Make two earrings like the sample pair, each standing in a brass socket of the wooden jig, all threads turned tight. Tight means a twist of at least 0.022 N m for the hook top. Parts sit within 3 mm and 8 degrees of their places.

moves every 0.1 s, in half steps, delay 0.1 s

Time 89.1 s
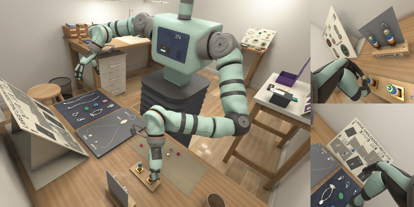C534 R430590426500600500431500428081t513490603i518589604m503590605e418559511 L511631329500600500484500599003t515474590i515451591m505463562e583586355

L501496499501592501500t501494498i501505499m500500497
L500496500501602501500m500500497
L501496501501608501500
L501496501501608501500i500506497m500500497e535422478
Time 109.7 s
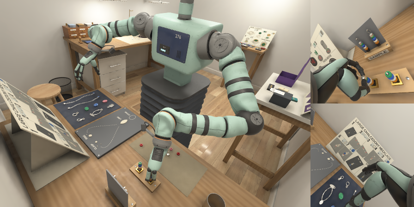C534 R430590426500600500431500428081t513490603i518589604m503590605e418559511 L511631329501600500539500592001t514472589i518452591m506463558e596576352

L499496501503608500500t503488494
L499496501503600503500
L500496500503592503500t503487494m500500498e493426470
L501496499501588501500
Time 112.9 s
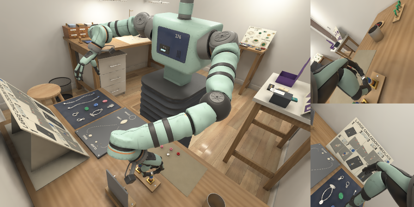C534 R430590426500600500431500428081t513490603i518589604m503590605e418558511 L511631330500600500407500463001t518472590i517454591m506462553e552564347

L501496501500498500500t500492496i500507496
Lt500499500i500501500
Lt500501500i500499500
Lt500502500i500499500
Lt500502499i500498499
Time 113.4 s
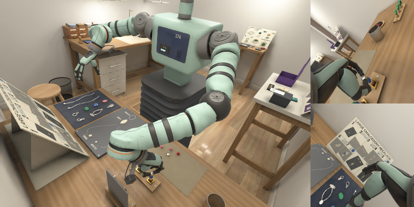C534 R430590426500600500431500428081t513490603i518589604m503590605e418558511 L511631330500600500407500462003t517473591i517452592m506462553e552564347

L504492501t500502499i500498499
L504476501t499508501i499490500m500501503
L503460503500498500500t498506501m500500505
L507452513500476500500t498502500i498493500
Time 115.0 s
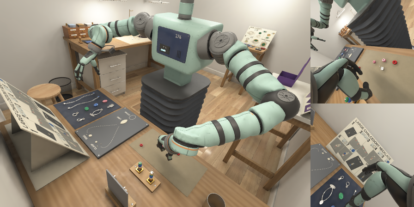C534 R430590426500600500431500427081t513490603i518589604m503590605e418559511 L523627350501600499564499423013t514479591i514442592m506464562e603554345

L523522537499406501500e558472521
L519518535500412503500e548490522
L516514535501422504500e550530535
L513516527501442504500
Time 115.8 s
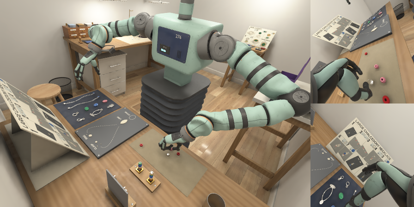C534 R430590426500600500431500428081t513490603i518589604m503590605e418559511 L529635360500600500600500503013t514479591i514442591m506464562e618559355

hold
L500518503
L500538503
L499540501
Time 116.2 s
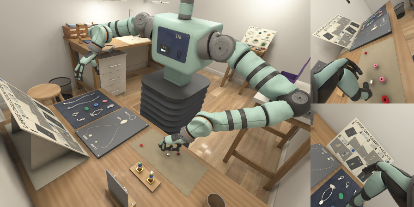C534 R430590426500600500431500428081t513490603i518589604m503590605e418559511 L529637360500600500600500503013t514479591i514442591m506464562e618561355

L500532500
L501518501
hold
hold
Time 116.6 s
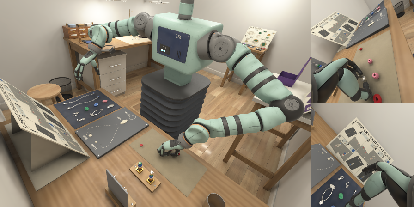C534 R430590426500600500431500428081t513490603i518589604m503590605e418559511 L529645360500600500600500503013t514479591i514442591m506464562e617566357

Lt500497500i500503500
Lt500495500i500505500
Li501505500
Li501505500
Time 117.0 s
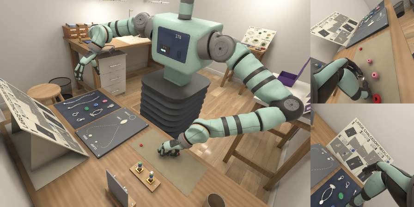C534 R430590426500600500431500428081t513490603i518589604m503590605e418559511 L529645360500600500600500503009t514476591i515445592m506464562e617566357

Li501505500
Lt500498499i500505500
Li500505500
Lt500497500i500505500
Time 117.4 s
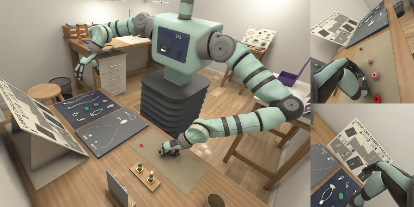C534 R430590426500600500431500428081t513490603i518589604m503590605e418559511 L529645360500600500600500503003t514474590i515451592m506464562e617566357

Lt500500499i500501499
Lt501498499i501502498m500500498
L501496501m500500497
L501480501t501496498i501504498
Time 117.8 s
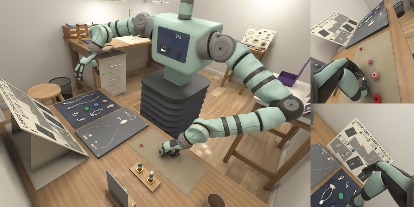C534 R430590426500600500431500428081t513490603i518589604m503590605e418559511 L529645360500600500600500503002t515474590i516452591m506464561e617566357

L499460501500496500500i500504499m500500497
L490448496500480500500t500496499m500500497
L479446488500462500500
L469458478500436500500m500500497
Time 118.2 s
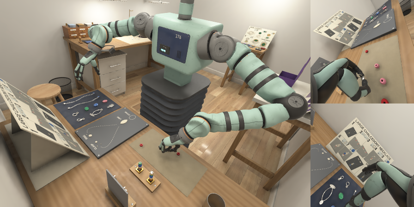C534 R430590426500600500431500428081t513490603i518589604m503590605e418559511 L527636359500600500599500514002t515473590i515453592m506464557e618564356

L463472472499414501500
L457476469497402500500
L456476468497400500500
L457476469497402500500m500499499
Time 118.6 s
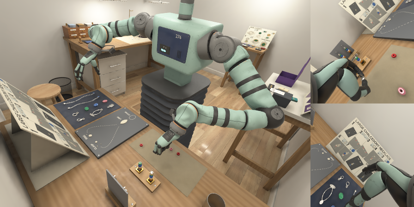C534 R430590426500600500431500428081t513490603i518589604m503590605e418559511 L519630353500600501570499571002t515473590i515453592m506464555e612580362

L460480472497402500500
L456482471497402497500
L450484468497404497500
L449490467499406499500
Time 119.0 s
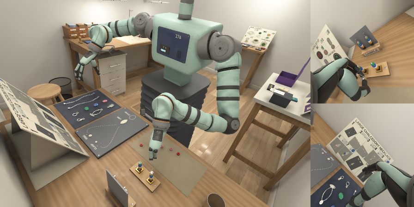C534 R430590426500600500431500428081t513490603i518589604m503590605e418559511 L508626344499600501494499600002t515473590i515453592m506463554e577606378

L454498472499412499500e344512568
L469506486497438497500
L483512495497468497500
L496508499497486500500
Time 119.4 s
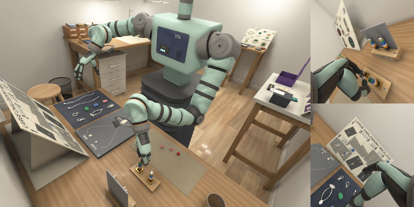C534 R429590426500600500431500428081t513490603i518589604m503590605e418559511 L501627340500600501450499587002t515473590i515453592m506463554e556607388

hold
L503498500
hold
hold
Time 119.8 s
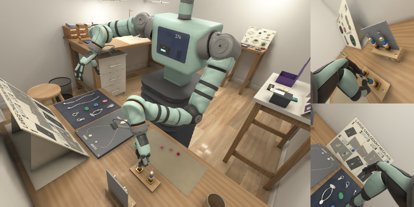C534 R430590426500600500431500428081t513490603i518589604m503590605e418559511 L501628339500600500447500585002t515473590i515453592m506463554e553607389

hold
hold
L503498500
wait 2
L501504499
L501510499
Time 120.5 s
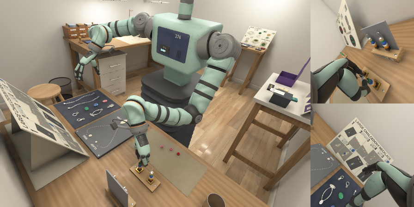C534 R430590426500600500431500428081t513490603i518589604m503590605e418559511 L500628339500600500447500585002t515473590i515453592m506463554e554607389

L503510500
L501506501
L501502501
hold
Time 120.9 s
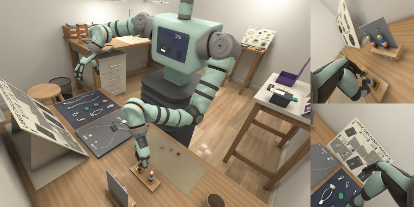C534 R430590426500600500431500428081t513490603i518589604m503590605e418559511 L500631339500600500447500585002t515473590i515453592m506463554e555607388

hold
L503498500500512500500
L501498499500526500500
L501498499500548500500e562488443
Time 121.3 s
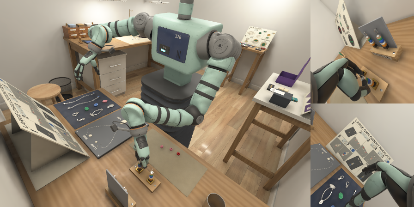C534 R429590426500600500431500428081t513490603i518589604m503590605e418559511 L500631339500600500450500587002t515473590i515453592m506463554e556607387

L501498499500570500500
L504498499503590500500
L504498499503602500500
L503498500503606500500e598416408
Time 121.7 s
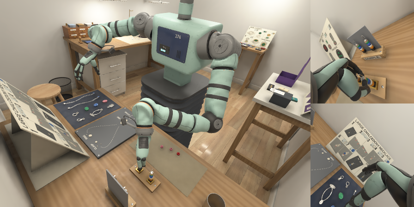C534 R430590426500600500431500427081t513490603i518589604m503590605e418559511 L500631339501600499508501600002t515473590i515453592m506463554e579597366

L500498500504606501500
L500498500504606501500
L500496500503608503500
L501498501503608503500
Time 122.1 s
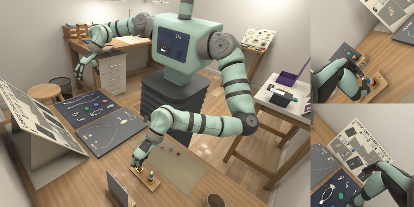C534 R430590426500600500431500428081t513490603i518589604m503590605e418559511 L500631339501600499571499571002t515473590i515453591m506463554e591584355

L501498501503608503500
L500496497501606501500
L499494496501604501500
L497494500503604503500
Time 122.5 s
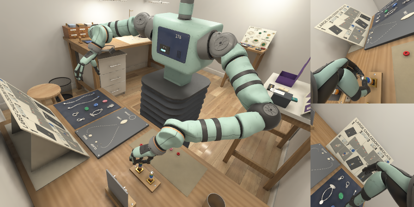C534 R430590426500600500431500428081t513490603i518589604m503590605e418559511 L500631339502600499599498487002t515473590i515453591m506463554e590567346

L496494504504606501500
L497494506503608500500
L499494504501608501500
L499494504500608500500
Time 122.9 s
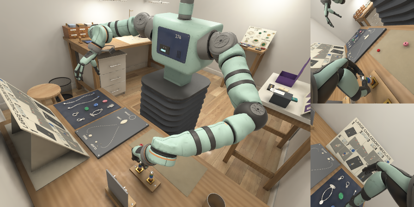C534 R430590426500600500431500428081t513490603i518589604m503590605e418559511 L500631339500600500560500420002t515473591i515453592m506463554e574569345

L500496506499608499500
L500496506499608499500
L501494504499604499500
L501494504499596499500
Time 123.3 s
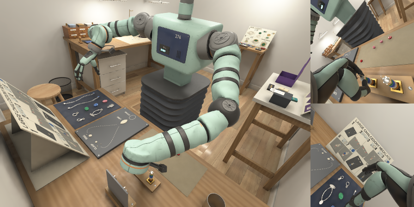C534 R430590426500600500431500428081t513490603i518589604m503590605e418559511 L499631340499600500483500401002t515473591i515453592m506463554e554568348

L503496503499582499500
L501496501499558499500
L501496501499536499500
L501496501499518499500
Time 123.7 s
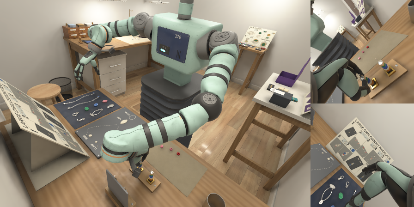C534 R430590426500600500431500428081t513490603i518589604m503590605e418559511 L500631340499600500438500422002t515473591i515453592m506463554e547567350

hold
hold
hold
hold
L503496503
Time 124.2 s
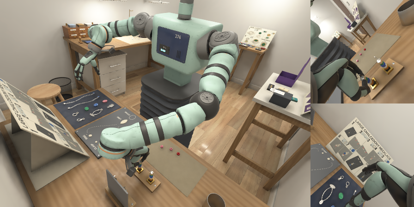C534 R430590426500600500431500428081t513490603i518589604m503590605e418559511 L500631340500600500432500427002t515473591i515453592m506463554e546567350

hold
hold
hold
Lt500498500i500502499
L503498503500498500500t500501500i500501500
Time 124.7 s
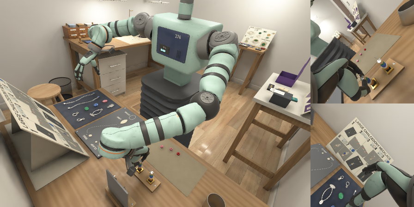C534 R430590426500600500431500428081t513490603i518589604m503590605e418559511 L500631340500600500432500427002t515473591i515453592m506463554e546567350

L503498503500496500500i500499500
L501496501500494500500t500502500i500498500
L503496500500486500500t500502500i500497500
L503496500500474500500t500503500i500497500
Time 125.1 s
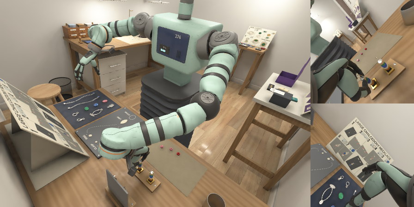C534 R430590426500600500431500428081t513490603i518589604m503590605e418559511 L500631340500600500435500424005t515475591i515451592m506463554e546567350

L501498501500450500500t500504500i499493500m500501503
L501498501500426500500t500501500m500500505
L501496499500408503500m500501506
L501498499500398503500m500500505
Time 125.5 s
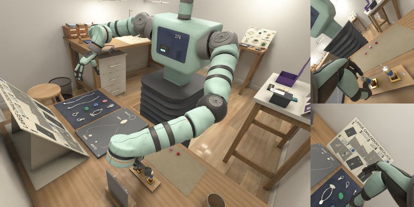C534 R429590426500600500431500428081t513490603i518589604m503590605e418559511 L499631340501600499474500403011t514478591i515445592m506463558e552567348

L501498499501394501500
L501496499501392501500e596506490
L501496499500390503500
L503496500500390503500m500500501
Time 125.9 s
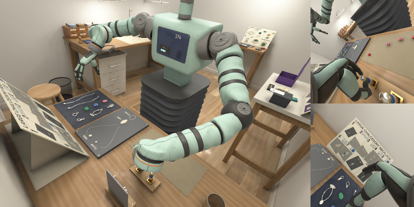C534 R430590426500600500431500427081t513490603i518589604m503590605e418559511 L499631339501600499552499415011t514477591i514444592m506463562e571569345

L503496500500390503500
L503498500499392501500
L504498501500396503500e550492506
L503498506500398503500e537530522
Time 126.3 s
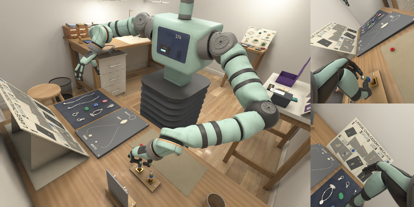C534 R430590426500600500431500428081t513490603i518589604m503590605e418559511 L500631339502600500600498491011t515477591i514444592m506463562e592567346

L500496506500396503500
L500496503497392503500
L501496501496390501500
L503496500496390501500
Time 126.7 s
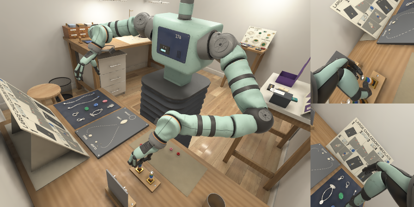C534 R430590426500600500431500428081t513490603i518589604m503590605e418559511 L500631339501600501582499558011t515477591i514444592m506463562e594576351

L501496501497390500500
L500496503497390500500
L500496503496400499500
L501496504497414497500
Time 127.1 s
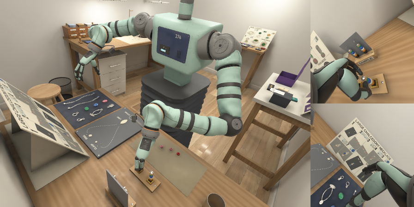C534 R430590426500600500431500428081t513490603i518589604m503590605e418559511 L500631339498600501505499600011t515477591i514444592m506463562e576598367

L503496506497438497500
L503498506497460497500
L503498503497480497500
hold
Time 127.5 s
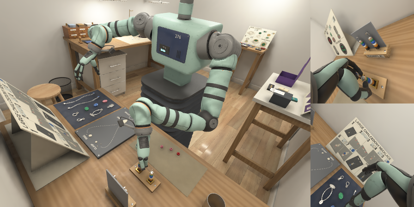C534 R429590426500600500431500428081t513490603i518589604m503590605e418559511 L500631339499600500471500596011t515477591i514444592m506463562e565604378

hold
Lt500498500i500503500
L501498501500502500500t500495500i501506500
hold
